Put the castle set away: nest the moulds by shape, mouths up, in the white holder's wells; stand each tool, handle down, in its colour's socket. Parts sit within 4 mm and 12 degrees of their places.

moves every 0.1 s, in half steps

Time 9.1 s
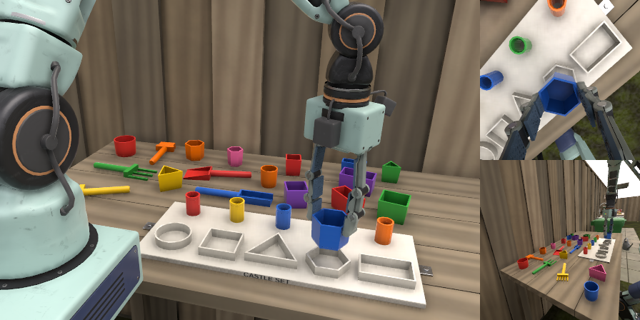C523 R538585394500600500571500429053e467463398

R502548499
R502544499
R500536500502500499500
R500526500
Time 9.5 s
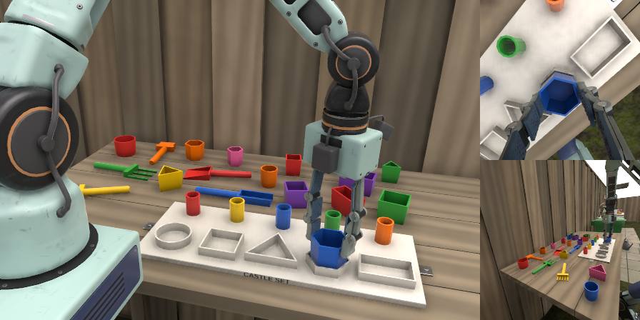C523 R539594394500600501570501429053e472467401

R500518500
hold
R498502501500500500510
hold
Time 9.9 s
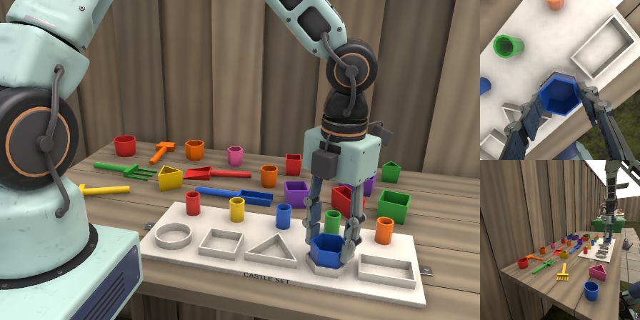C523 R538596394500600501570501429058e473467401

R500500500
hold
hold
hold
R500480500
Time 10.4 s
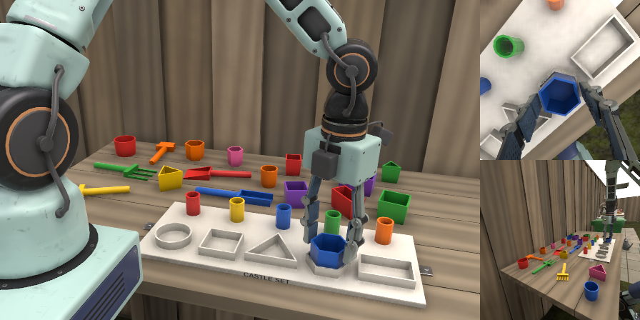C523 R539596394500600501570501429063e473467401

R501460502
R509452510500498500500
R522458521500496500508
R543470544498492501500e508518523
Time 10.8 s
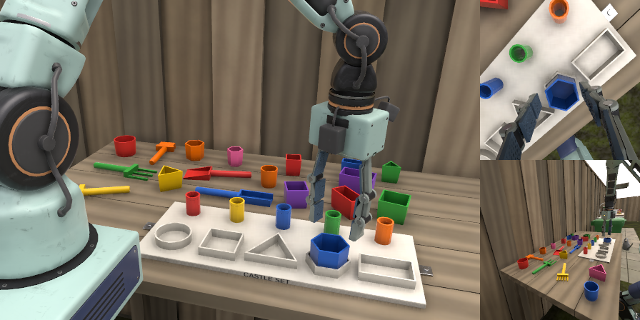C523 R542586397500600501572501430065e470465399

R561482564498486501500e524534537
R570494574500484500500e537544538
R572498574500484500500
R572500576499484498500
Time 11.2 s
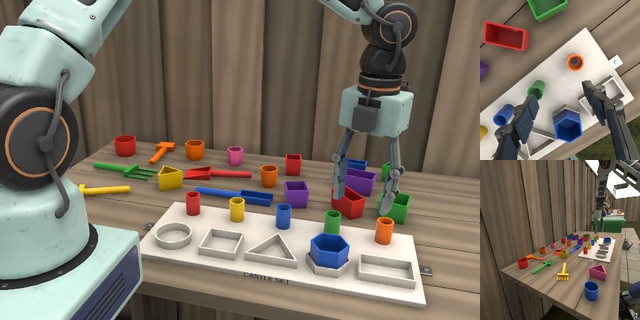C523 R557584413499600500579500439071e477474407

R573502578501484498500
R572500576502484499500
R572500574502484499500
R569506572501486498500
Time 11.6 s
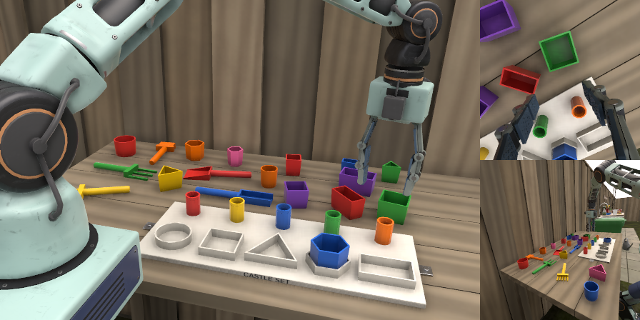C523 R572584429499600499586501449071e489487411

R563510566501488498500
R546518546
R528522526501498498500
R514514513
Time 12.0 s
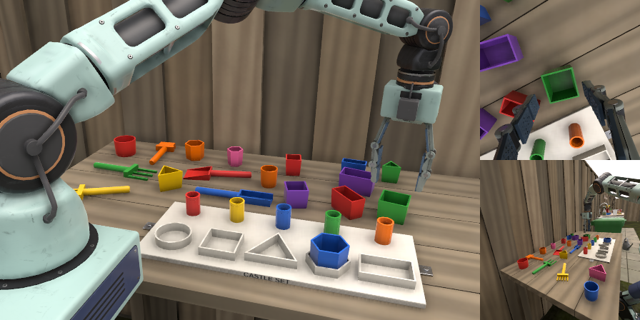C523 R580588438500600499588500453071e498500412

hold
hold
hold
R499516498
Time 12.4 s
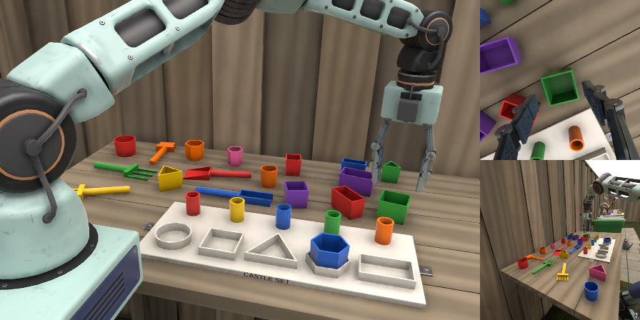C523 R581589438500600500588500453071e499500412

R499532498e500514508
R499540498e503518510
R500538500e504516507
R500528500e503510503
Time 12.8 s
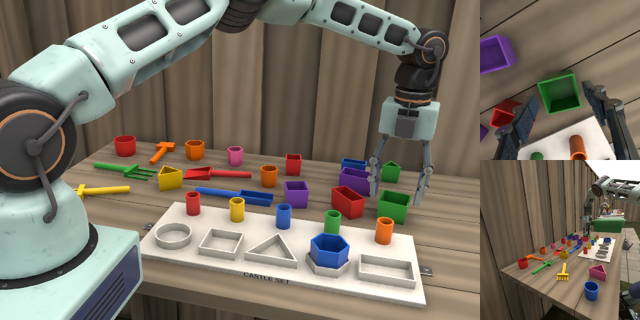C523 R581597438500600500588500453071e499503414

R500520500e502508501
Re501504502
hold
hold
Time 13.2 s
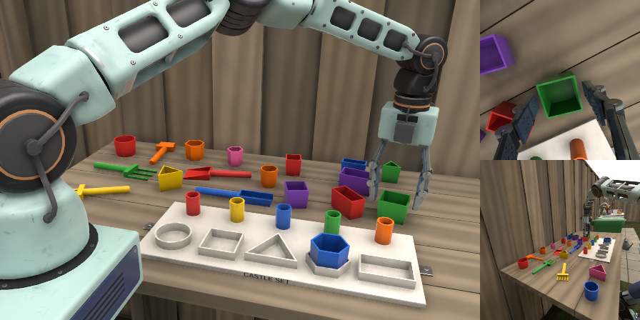C523 R581599438500600500588500453071e499504414

R500500500500498500480
hold
R500500500
hold
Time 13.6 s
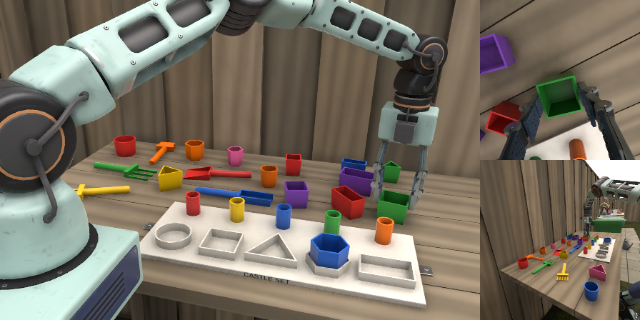C523 R581599438500600500589500454054e499504414

hold
hold
R500480500500500500496
R498458499
R491432496
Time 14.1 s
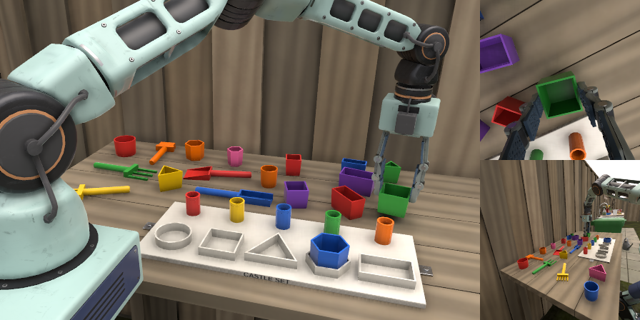C523 R580593438500600500589500454054e499502414

R479420491500498500500
R456424483501496502500
R434440477501494502500
R417462471498494501500e422422496
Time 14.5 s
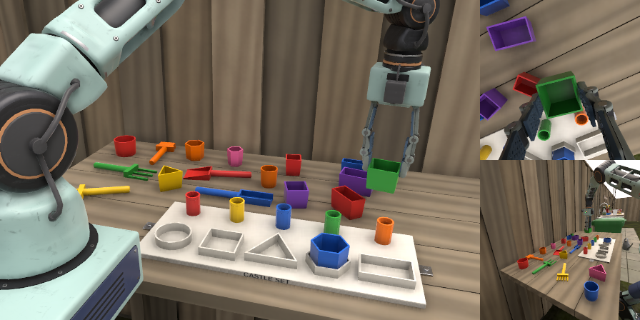C523 R570578434501600501590500457054e489487412

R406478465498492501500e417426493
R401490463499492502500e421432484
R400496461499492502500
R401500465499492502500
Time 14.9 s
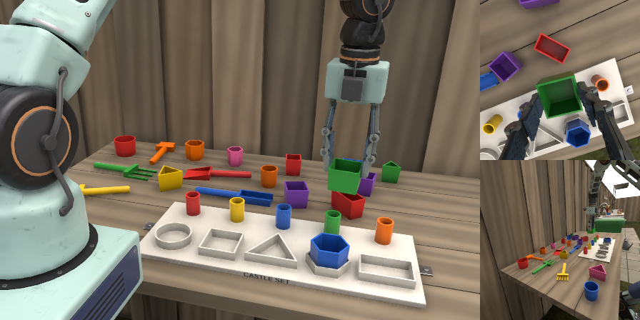C523 R548576426501600501593500462054e471472408

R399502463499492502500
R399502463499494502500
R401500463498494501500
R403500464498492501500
